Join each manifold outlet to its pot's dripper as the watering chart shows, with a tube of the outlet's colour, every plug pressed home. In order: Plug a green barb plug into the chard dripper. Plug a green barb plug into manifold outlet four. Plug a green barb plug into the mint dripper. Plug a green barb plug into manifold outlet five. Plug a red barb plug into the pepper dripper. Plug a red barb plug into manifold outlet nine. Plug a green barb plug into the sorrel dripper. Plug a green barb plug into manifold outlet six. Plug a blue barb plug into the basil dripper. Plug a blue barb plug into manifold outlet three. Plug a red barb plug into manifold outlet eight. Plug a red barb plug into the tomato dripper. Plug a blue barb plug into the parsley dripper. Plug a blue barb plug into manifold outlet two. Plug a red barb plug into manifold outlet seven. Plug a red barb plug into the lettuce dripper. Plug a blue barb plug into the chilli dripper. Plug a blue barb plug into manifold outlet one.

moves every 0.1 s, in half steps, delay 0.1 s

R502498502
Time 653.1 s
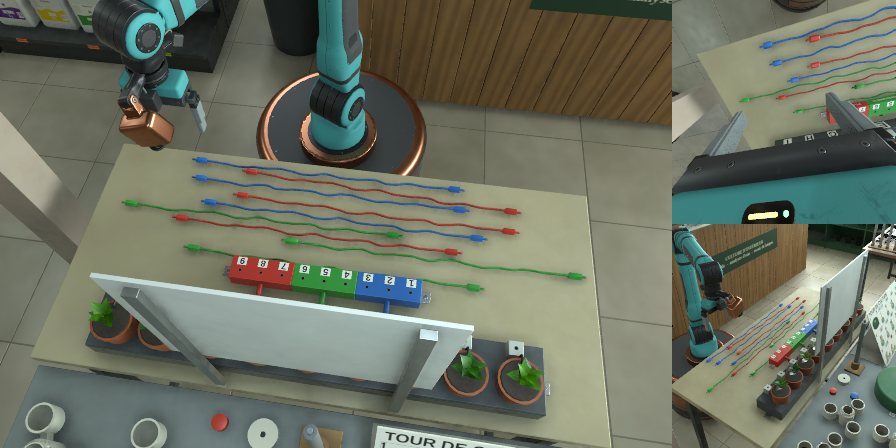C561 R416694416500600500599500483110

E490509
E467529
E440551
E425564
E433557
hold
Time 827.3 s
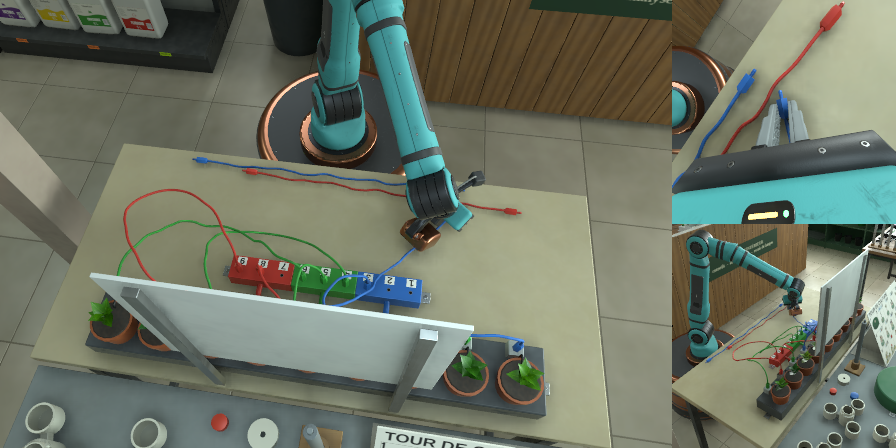C561 R563754398538587532564500423013

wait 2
R495466506499500502500
R491432511495498506500
R475392526484494516500
R458380535475488526500
R429378512465484538500
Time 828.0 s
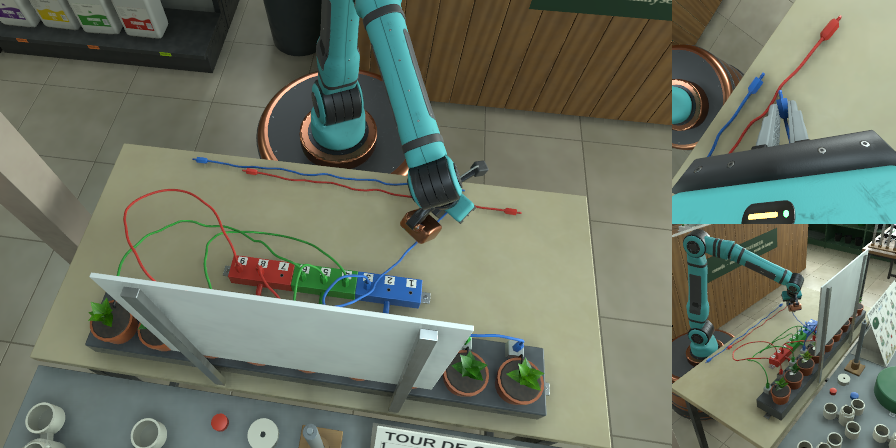C561 R561742400533590528566500425013

R408388477456482546500
R396402438448480553500
R397414420442478553500
R403428410438476553500
R414438403436476551500
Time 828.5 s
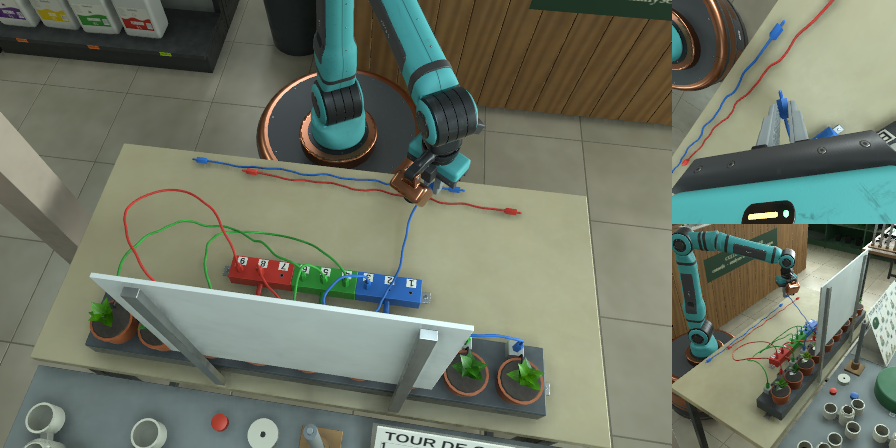C561 R541720392497600496576500435013

R427454392432478550500
R438468382431478548500
R449484369429478545500
R457496366431478541500
R466524373437478534500
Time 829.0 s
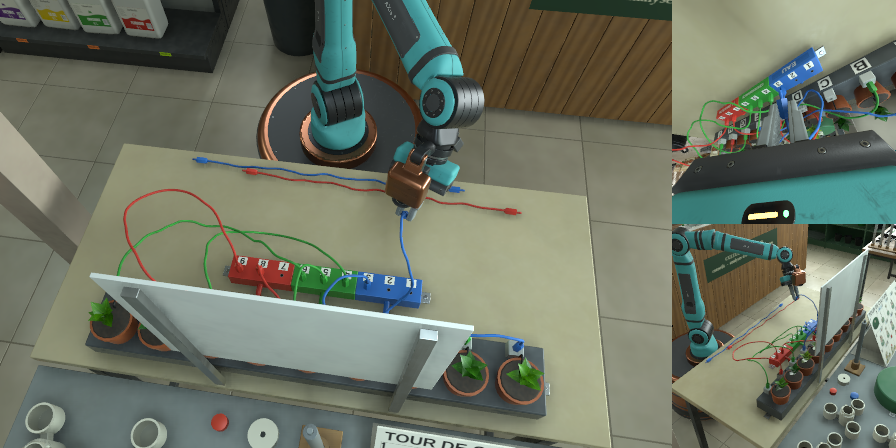C561 R526712366468579447586500449013

R472552391447482528500
R483586425460486519500
R490610458472490512500
R496612487
R497596499
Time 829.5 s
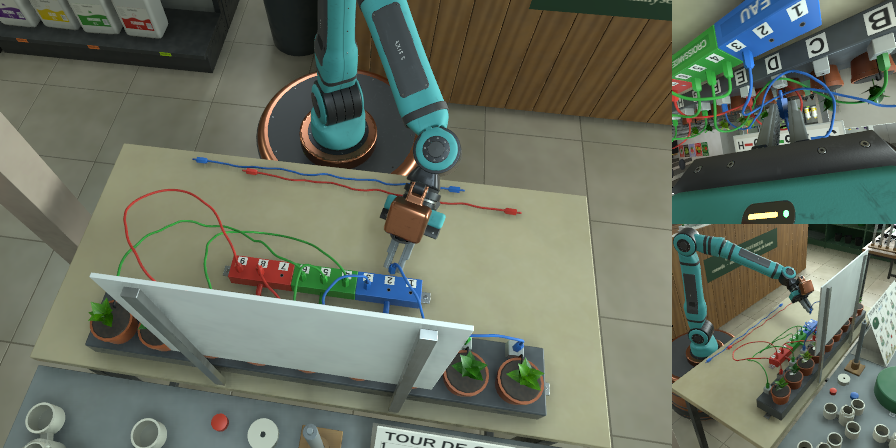C561 R522727347464551422591500459013

R500560504498498501500
R499532503
hold
hold
hold
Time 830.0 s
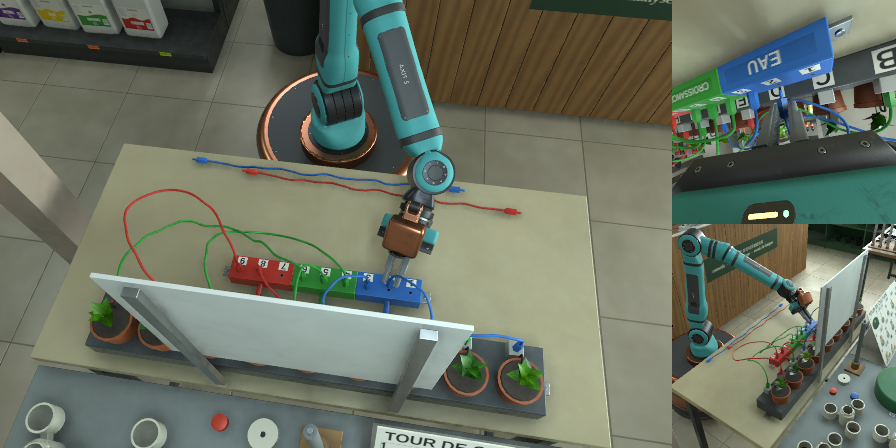C561 R522738348465549420592500460013

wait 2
R499500503
R498504501
R498508501
R496510502
R497510503
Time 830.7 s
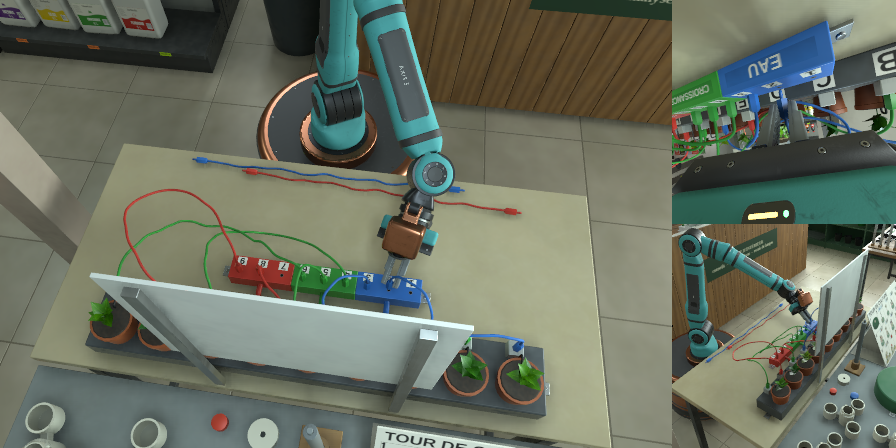C561 R522739347465550421592500460013

R499510503
R499510503
R499514503
R499516503
R499516503
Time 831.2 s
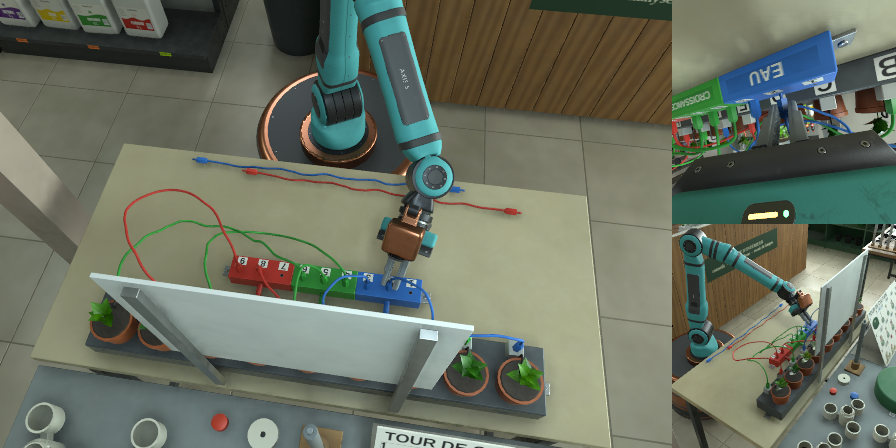C561 R522741347465549420592500460013

R499518503
R499522503
R499524503
R497520503
R497518503
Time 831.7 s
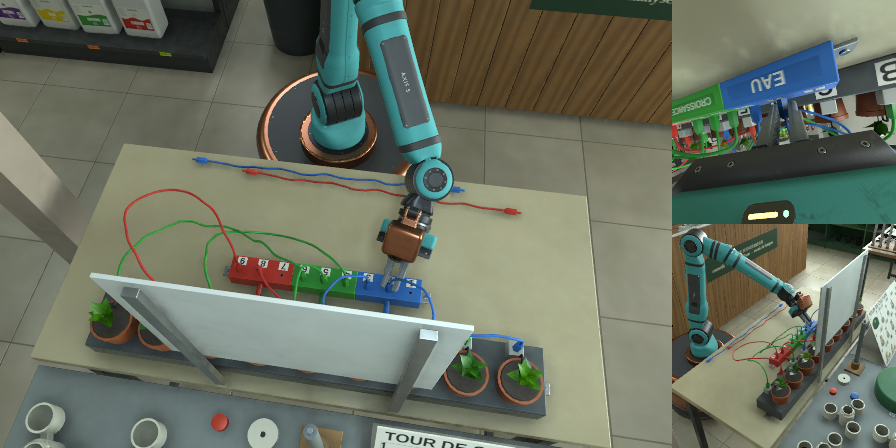C561 R522743347465548420592500460013

R497514503
R499508503
R499504503
R499500503
hold
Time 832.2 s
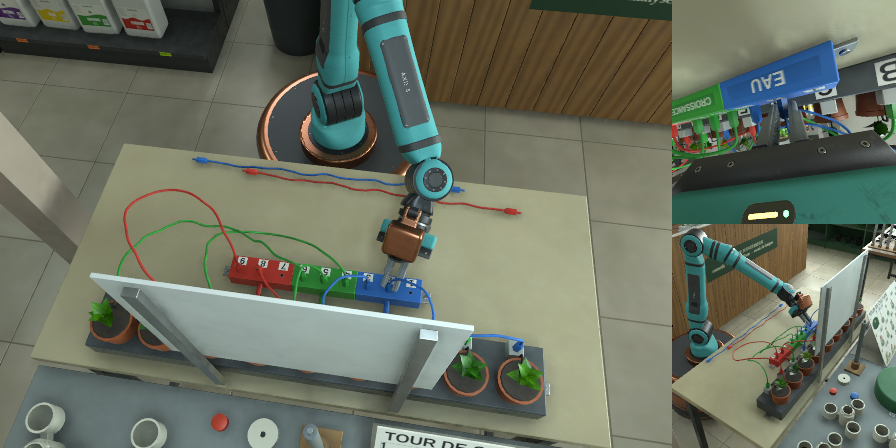C561 R522743347465549420592500460013

hold
R497500503502500499512
hold
hold
hold
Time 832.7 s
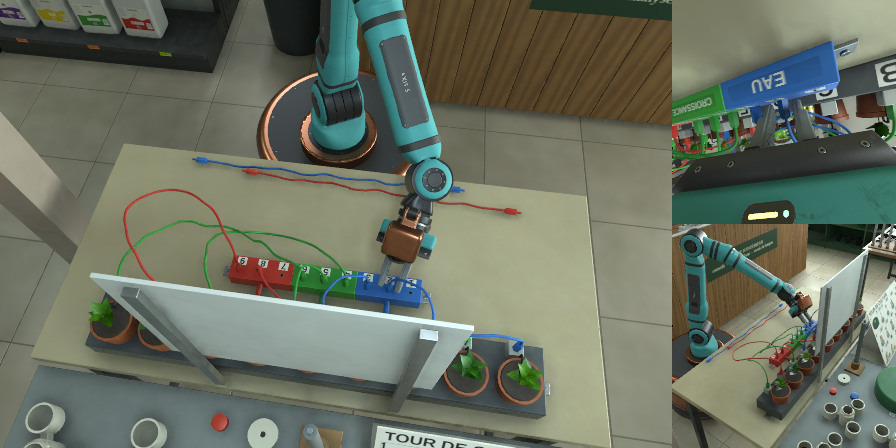C561 R521743348465550420592500460025

R499494503
R505474515
R512446532
R514408537502498499500
R511382530505494498500
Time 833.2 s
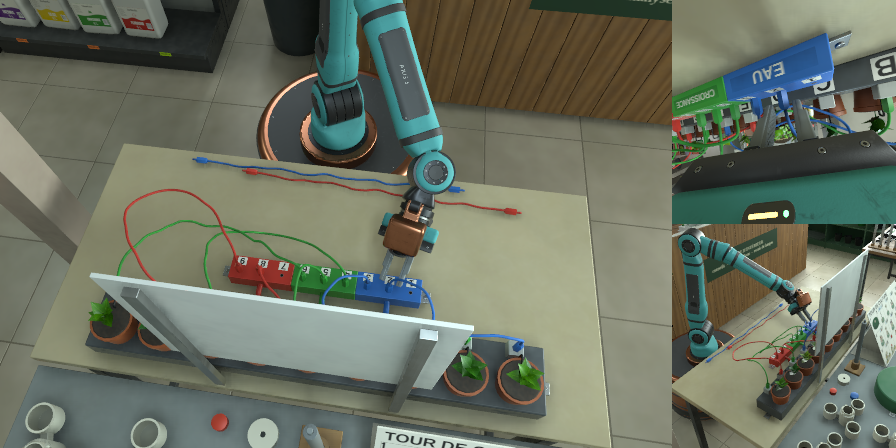C561 R523736351465550421592500460025

R508376523511486495500
R506384524517480493500
R509404537520474492500
R513422555523472492500
R519444574525468494500
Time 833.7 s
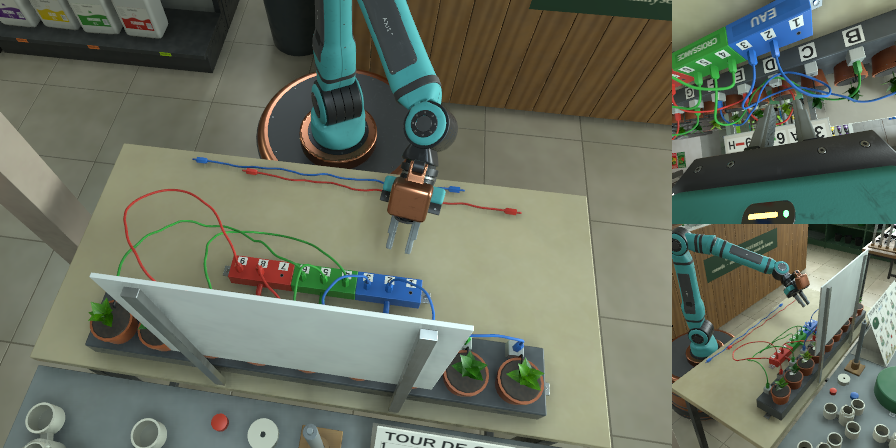C561 R525713358479561424596500474025

R524462587529466494500
R521480596532464495500
R513492599534462496500
R495502595536460500500
R473510590538458502500
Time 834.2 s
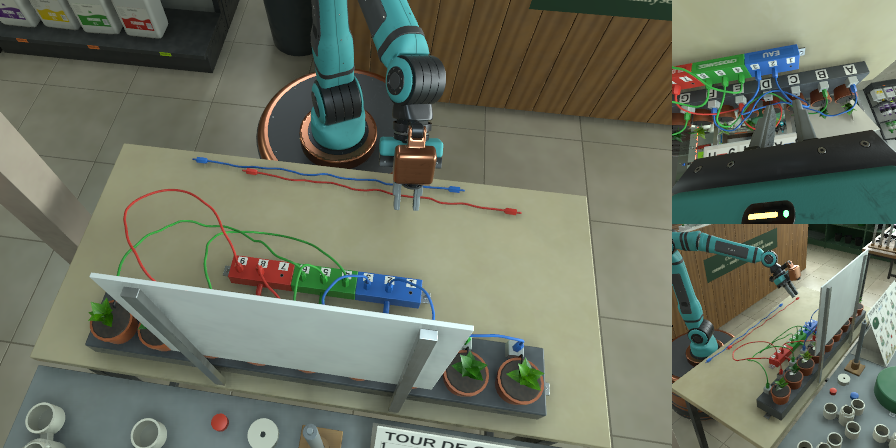C561 R529708378500578437600501501025

R450518578540456504500
R429524567542454507500
R409528560545448510500
R394532555550444517500
R383538557552440522500
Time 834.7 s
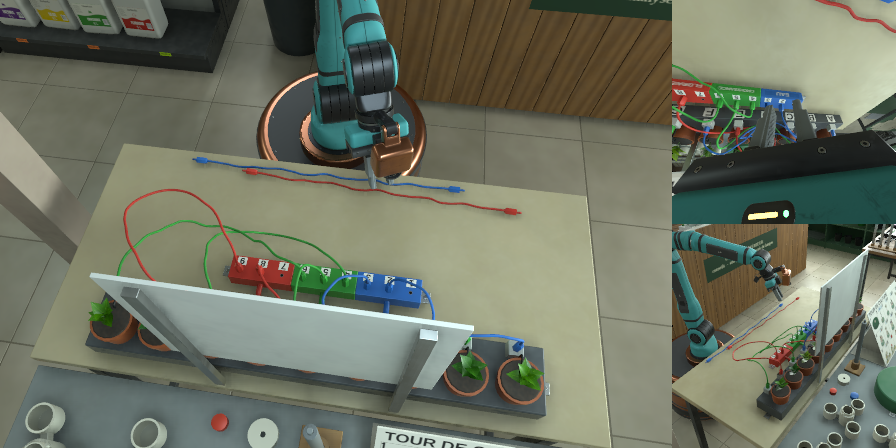C561 R513713393513593467593501537025

R380540558551438529500
R375542564550438535500
R371542567546436539500
R364544571542438544500
R361546574538438547500
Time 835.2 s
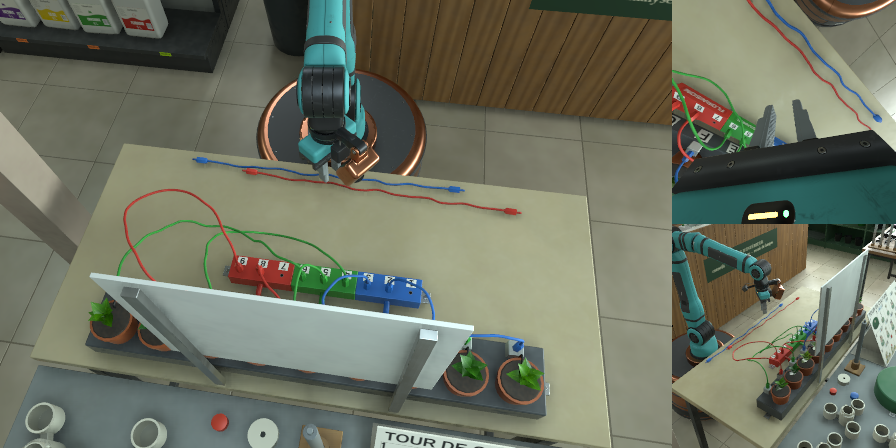C561 R487722406496600503565501576025

R357546579531440549500
R354546580527444549500
R355550577521450545500
R361558572516456541500
R385560559509468531500
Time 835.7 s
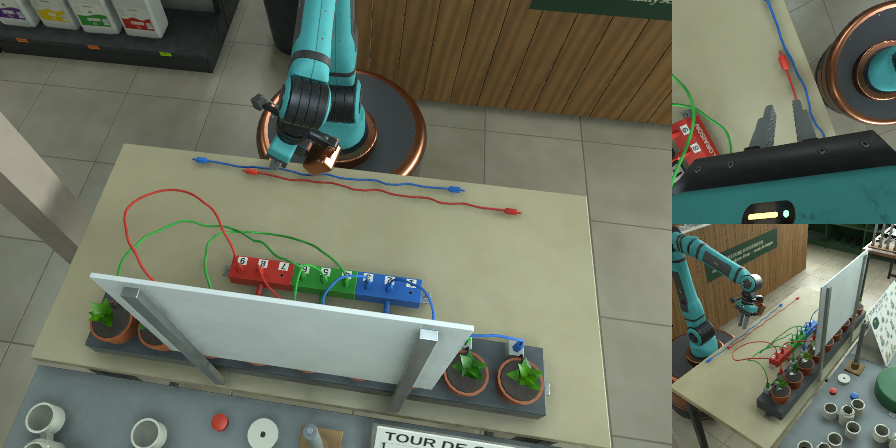C561 R456734422460591512528500596025

R415560544504480520500
R448544525
R472526514501496506500
R489510506501500504500
hold
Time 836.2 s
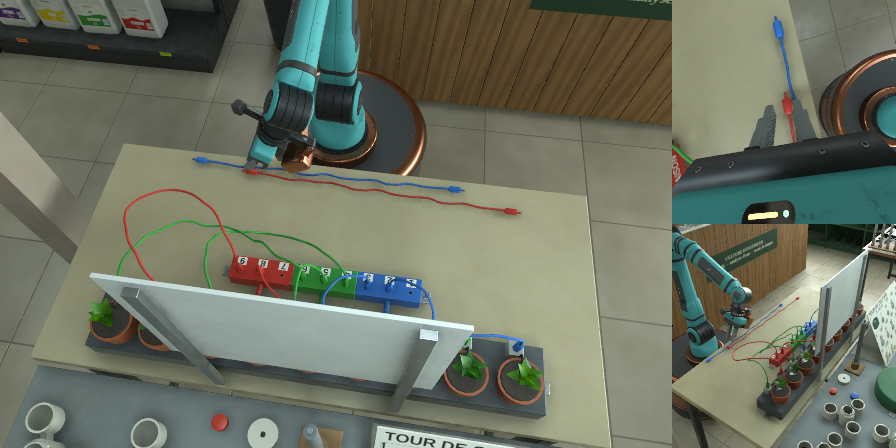C561 R444743428452587510519500598025

hold
hold
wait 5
R494520501
R488540502
R488556502500502500500
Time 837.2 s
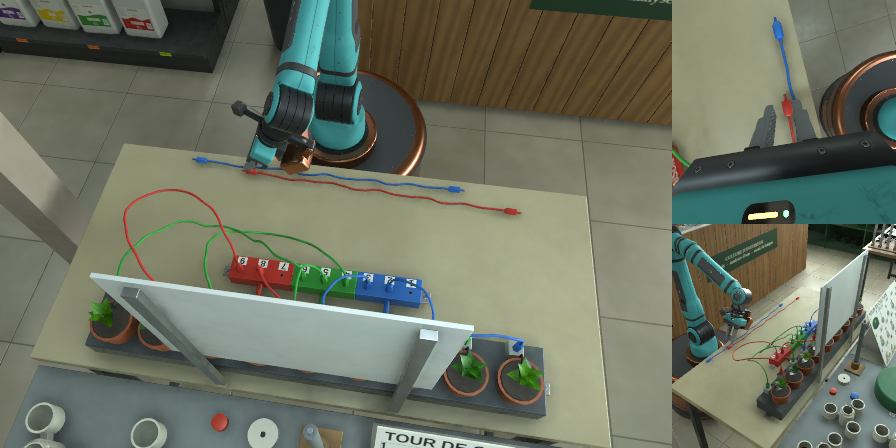C561 R443746428451587510520500598025

R492552502
R497534495
R498516490
hold
hold
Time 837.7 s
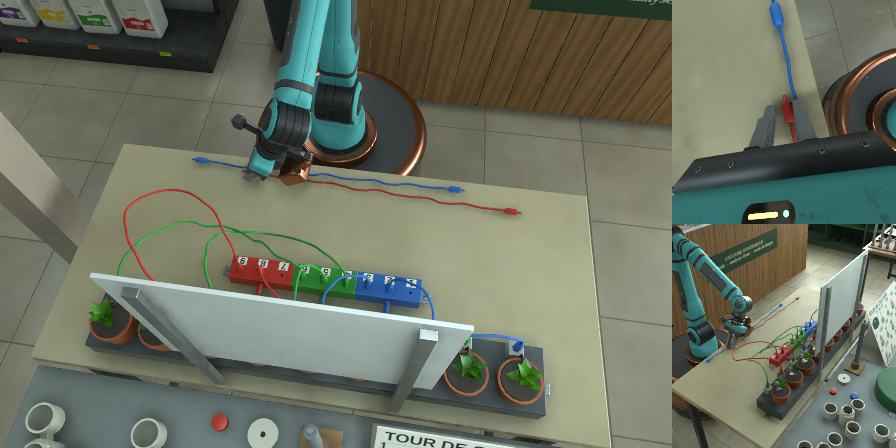C561 R442753427451587511521500598025

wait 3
R506504499
R510508498
R512508498
R508506500500500500475
hold
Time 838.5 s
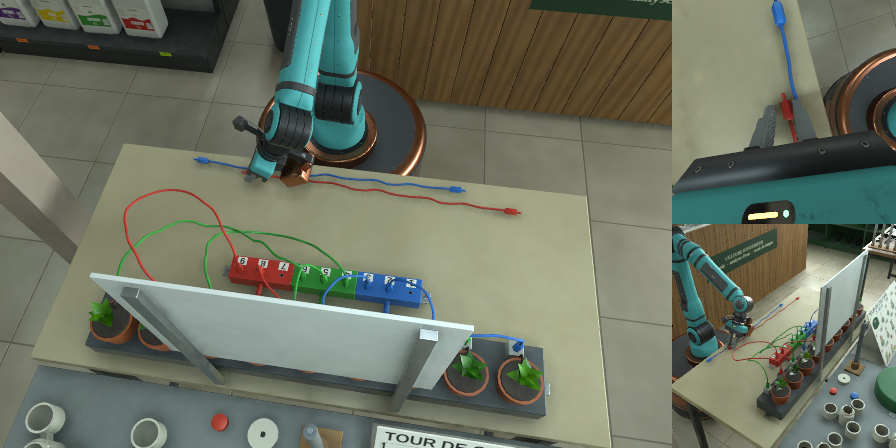C561 R443753426451586511520499598024

R502506500498500498500
hold
hold
hold
R502472500497502496500
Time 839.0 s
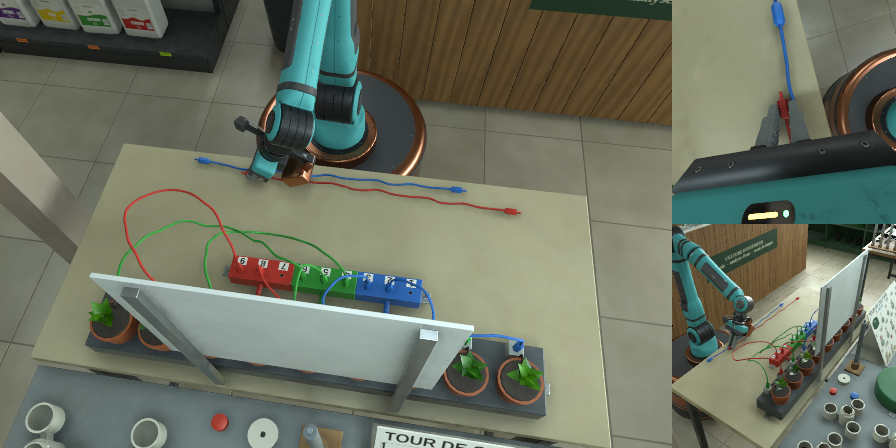C561 R443753426451586511520499598015

R503438495496506491500
R513398483492516479500
R527378465489526468500
R547380439483536455500
R563392421480544445500
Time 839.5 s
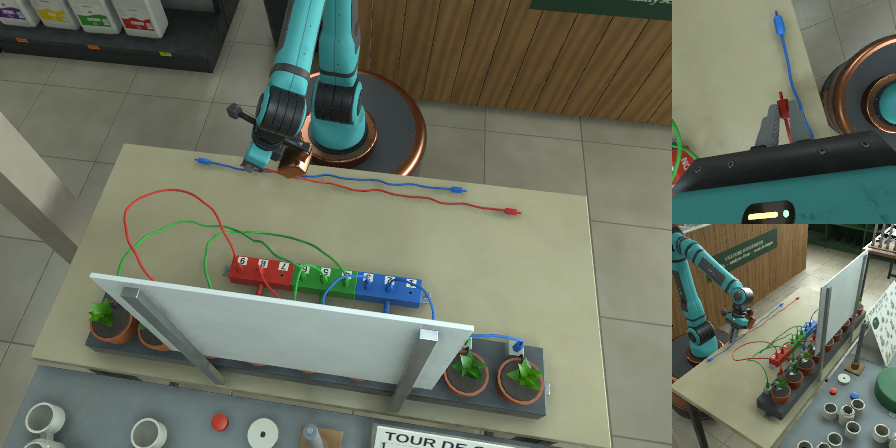C561 R446736422464593511530501595014

R569410412473548442500
R569422409467550440500
R563432410461550444500
R557440407458550444500
R546452404453550450500
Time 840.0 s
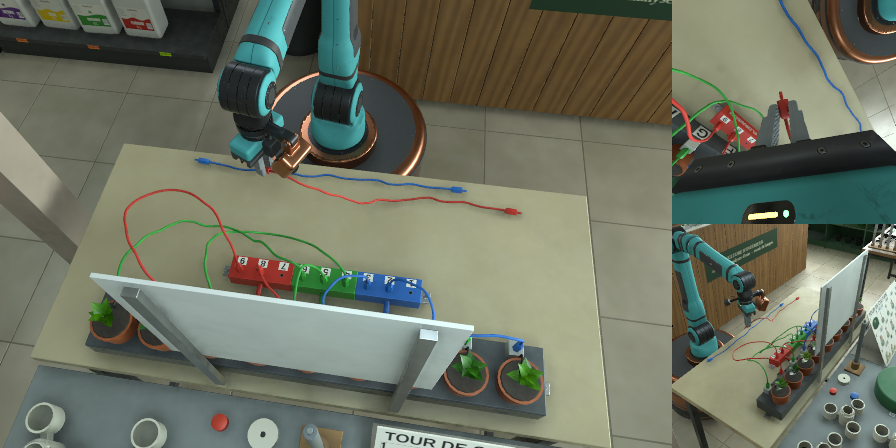C561 R461718403507600494563501578014

R534462396448550452500
R520474391445550457500
R512484384441550461500
R505496378439550465500
R501508373438550471500
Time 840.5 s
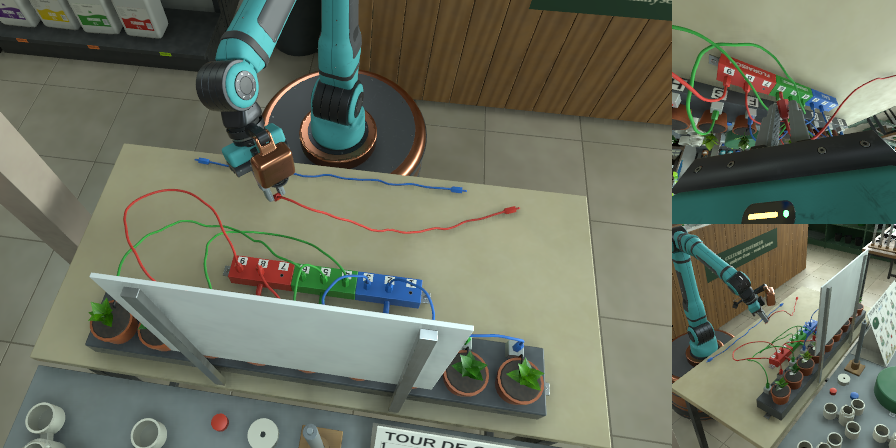C561 R466712379528582450587500549014

R499532385442544477500
R497560405450538485500
R498590440463530491500
R498604472476520495500
R500602494488512497500
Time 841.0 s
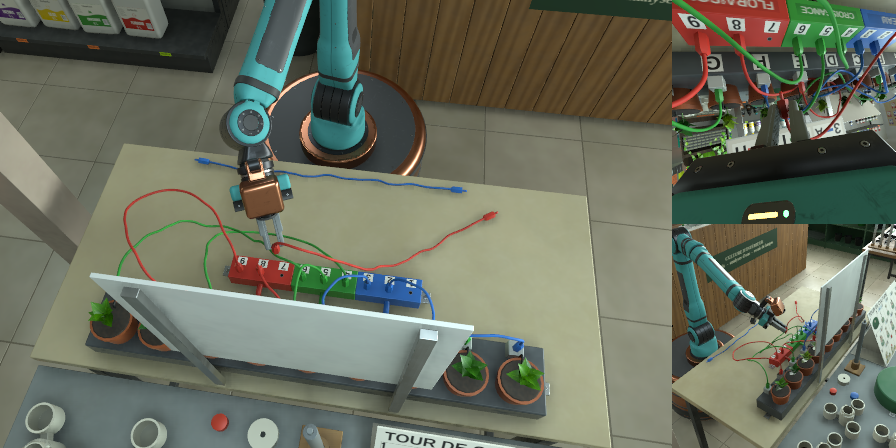C561 R466723357519554418597500522014

R502590502
R501560504
R501532504
hold
hold
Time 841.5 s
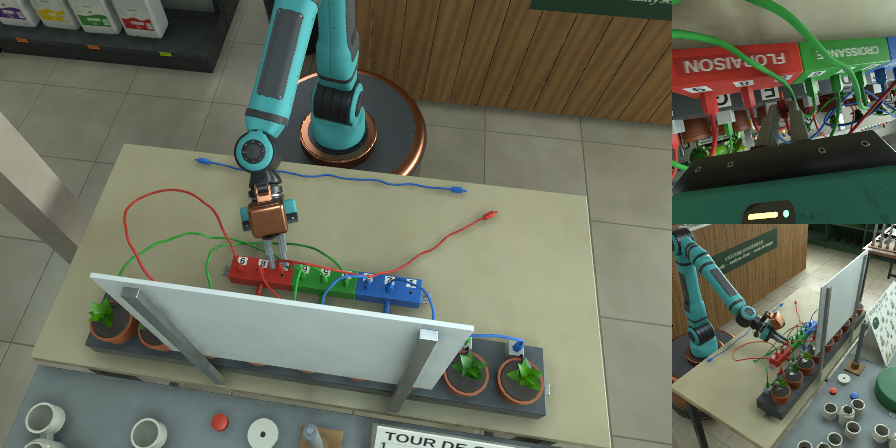C561 R466738357516551415598500519014

R502500500
hold
hold
hold
hold
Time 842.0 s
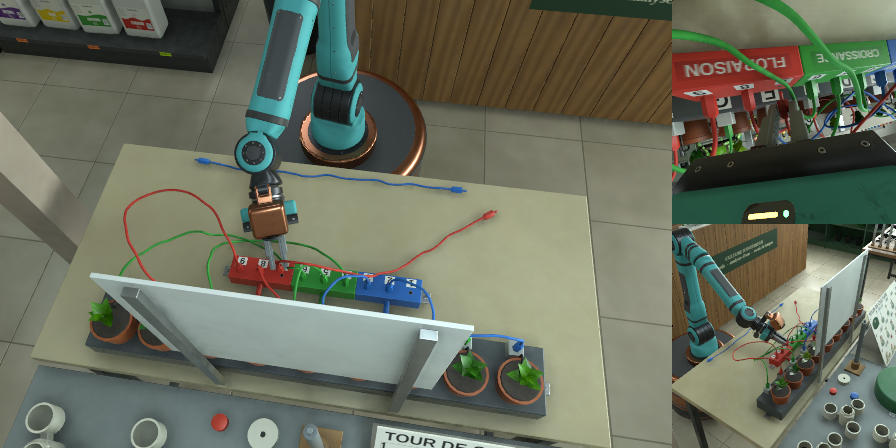C561 R466738357516551415598500519014

hold
R502502502
R502506500
R502510500
R502512500
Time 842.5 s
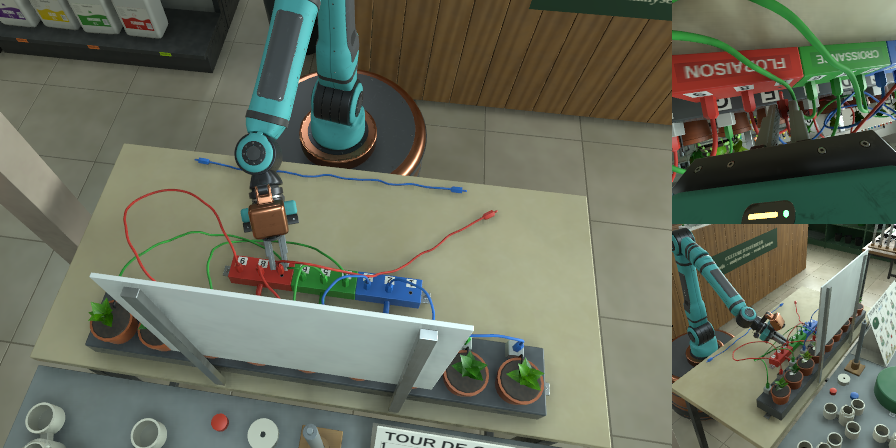C561 R466739357516551415598500519014

R502512502
R502512502
R500514502
R500516502
R500518502
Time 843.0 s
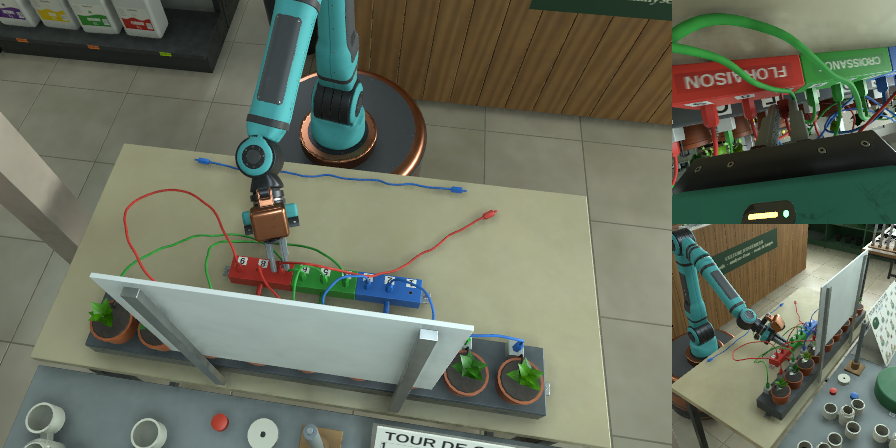C561 R466741357517550415598500519014

R500518502
R500520502
R500524502
R500524502
R502520502
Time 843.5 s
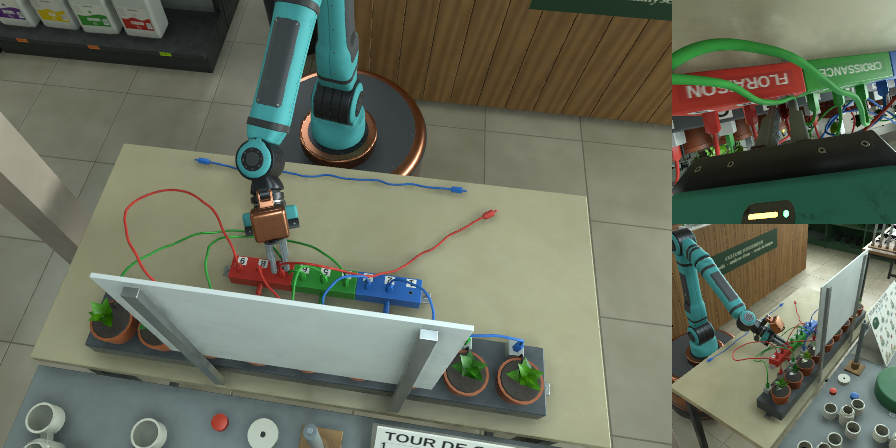C561 R466743357517549414598499519014

R502516502
R500512502
R500506502
R500502502
R500500502
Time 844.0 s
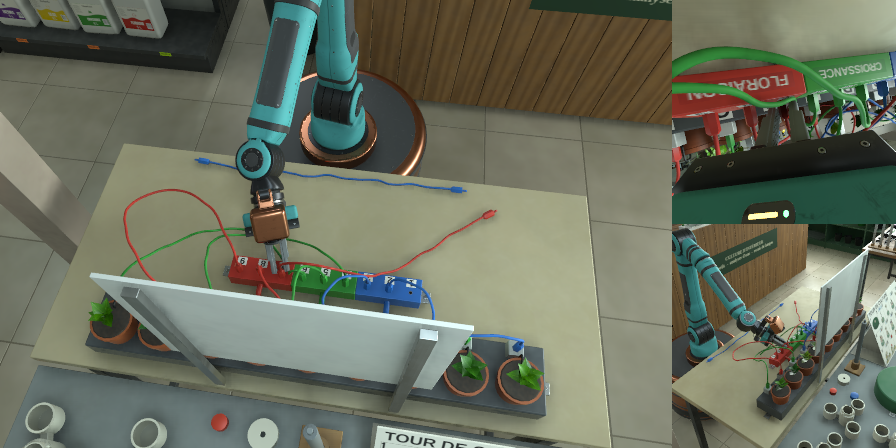C561 R466743357517549415598499519014

hold
hold
R500498502500500500500
hold
hold
